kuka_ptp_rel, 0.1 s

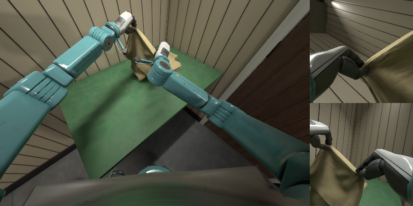R joints 56 10 -55 99 -27 -82 98, 643 -47 271, 77 22 -60, 60 -58 55, 0, tips 7 47 121, 21 48 125, 4 65 123. L joints 80 17 -61 55 45 -6 -2, 791 66 340, 82 -24 -51, -34 51 -79, 2, tips 17 -36 124, 21 -54 125, 5 -52 126. Torso joints 306. Base. Head -4 54. Camera 141 -5 551, 58 -4 -81, -7 -100 0

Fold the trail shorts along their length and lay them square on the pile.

R: PTP_REL {A1 -1.00, A2 0.13, A3 -0.04, A4 -0.61, A5 -1.35, A6 1.87, A7 2.29}
L: PTP_REL {A1 -0.05, A2 0.11, A3 0.20, A4 0.56, A5 -0.81, A6 -0.36, A7 -0.52}
L: GRIP(0.0)
